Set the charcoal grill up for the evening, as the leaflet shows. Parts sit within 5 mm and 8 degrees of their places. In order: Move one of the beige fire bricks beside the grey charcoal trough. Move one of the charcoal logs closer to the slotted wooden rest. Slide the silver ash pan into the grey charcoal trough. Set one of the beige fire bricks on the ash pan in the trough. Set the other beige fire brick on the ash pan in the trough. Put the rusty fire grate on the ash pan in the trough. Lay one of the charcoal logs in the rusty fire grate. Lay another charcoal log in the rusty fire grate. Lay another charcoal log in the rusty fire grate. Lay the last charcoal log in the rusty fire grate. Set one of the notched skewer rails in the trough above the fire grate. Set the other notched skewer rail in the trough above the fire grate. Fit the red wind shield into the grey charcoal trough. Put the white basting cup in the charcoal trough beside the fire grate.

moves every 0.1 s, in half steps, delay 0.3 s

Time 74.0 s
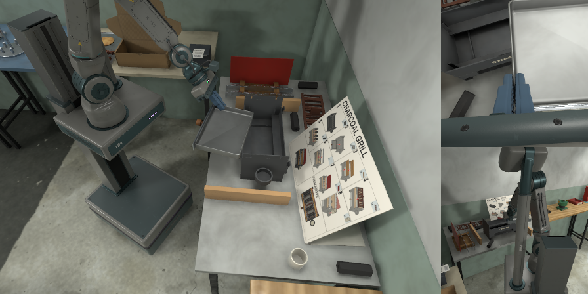C550 R503662437559578482471501404003e406554461

R505502493498500500500
hold
hold
hold
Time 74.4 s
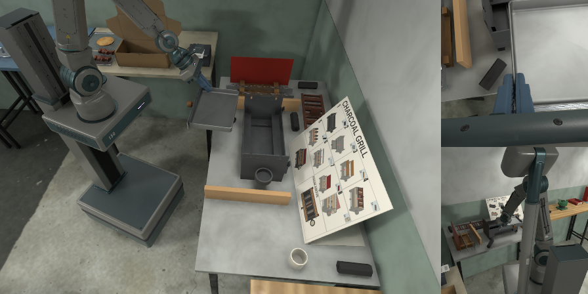C550 R492661458561578489482500402003e394555472

R502498498
hold
hold
hold
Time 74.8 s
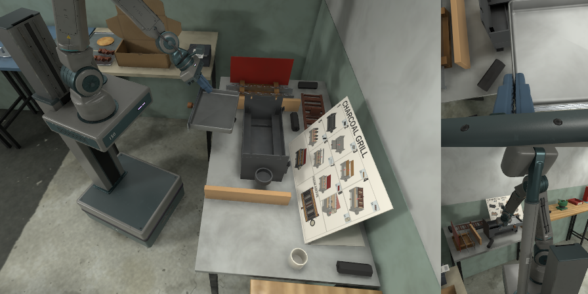C550 R493662457561578488481500402003e394555471

R500520500
R502544498
R504576497
R505596495
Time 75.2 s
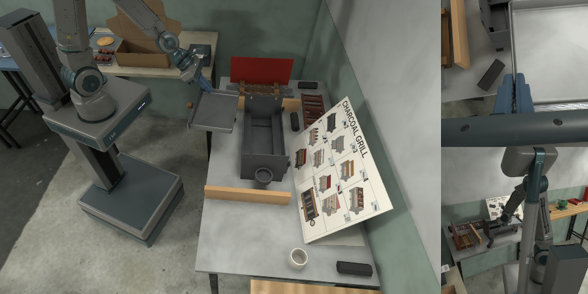C550 R493662457561578489481500402003e394555471

R503612495496500501500
R501616496
R497608496
R498596498
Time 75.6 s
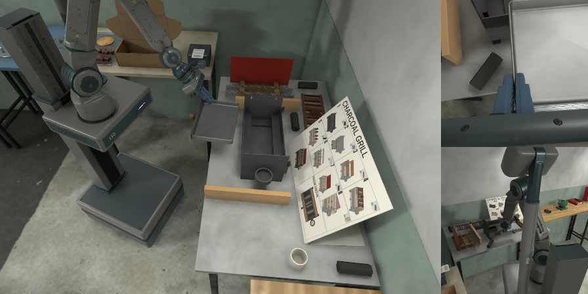C550 R494678456561578489481500402003e407560480

R498570498
R498544498
R498518498
hold
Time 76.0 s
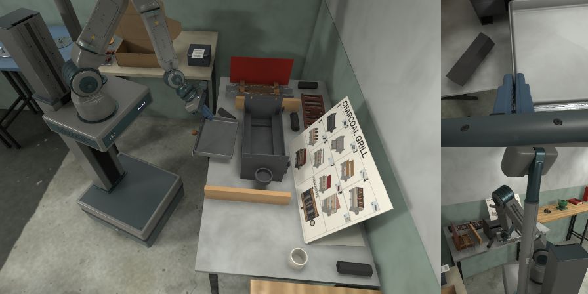C550 R494700456561578488482500402003e427575494

R500498500
hold
hold
hold
hold
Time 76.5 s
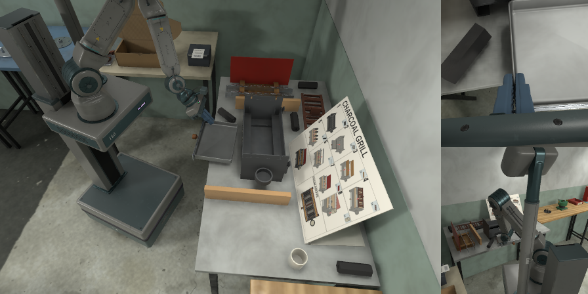C550 R494704456561578488481499402003e432581496

R500498498
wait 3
R502496500
R506494499498500498500
R508490499
R510490498
R510494498
R512498498
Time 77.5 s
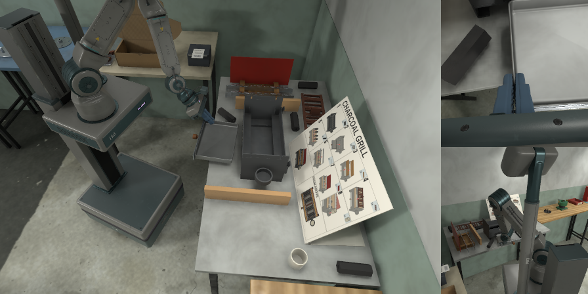C550 R494704456561578488481499402003e432581496

R512498498
R512498498
R512498498
R512498500
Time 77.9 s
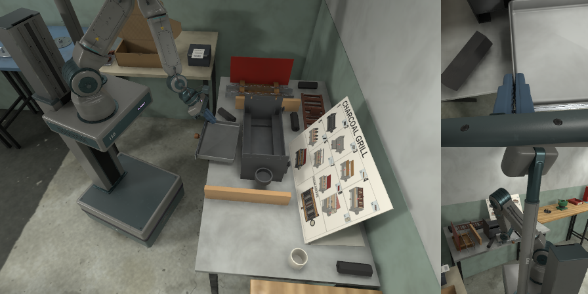C550 R497703456561578488481499402003e432580495

R512498500e503506506
R511498502498498498500e503506506
R511498502e503506504
R511498502e502504502
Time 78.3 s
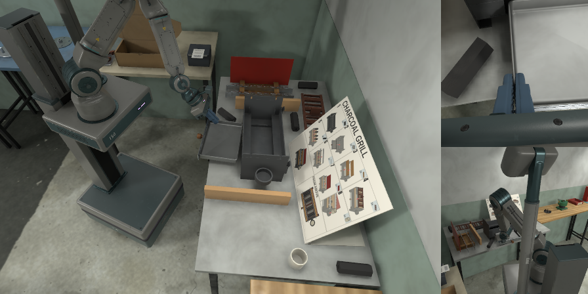C550 R499703456561578488481499402003e433581494

R510498498498496500500e504504497
R509498494498494500500e507504493
R507498493e505502493
R504498497498498498500e502502500
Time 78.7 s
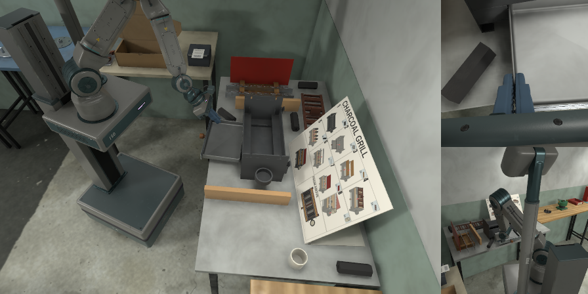C550 R501703456562578488482499402003e434581494

Re499504504
Re499502506
Re499502504
Re499502504
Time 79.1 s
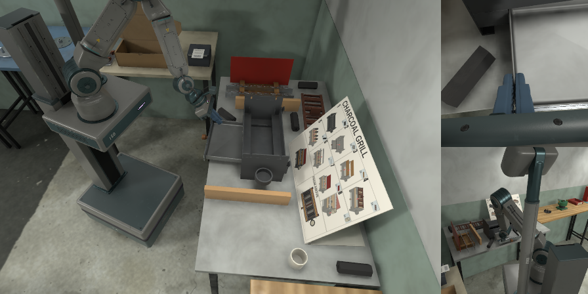C550 R503703455562578490485499401003e435581492

R500498498e499502504
R508498497498498500500 B500500500
R523498490498494500500
R540500487498492500500
R552500487498492500500
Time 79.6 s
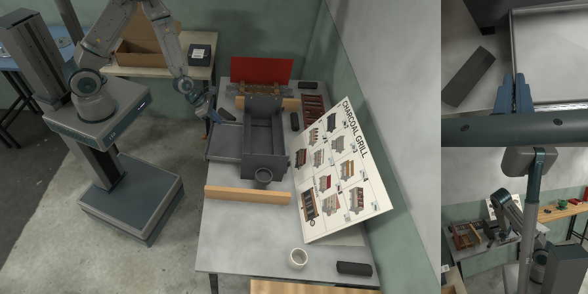C550 R503703455562578490485499401003e435581492

R559500490
R561498491498498498500
R554498493
R540500495
